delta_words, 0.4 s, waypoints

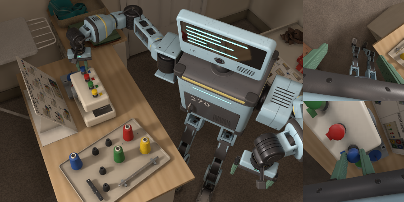R -346 1189 1134, -1 100 0, -99 -1 -15, 27. L 353 1024 459, -1 100 0, -90 -1 43, 110. Base. Camera 1430, 1 79 61, 100 -1 0

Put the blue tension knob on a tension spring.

R down 1 cw 44 close 8 L right 0 B500500500
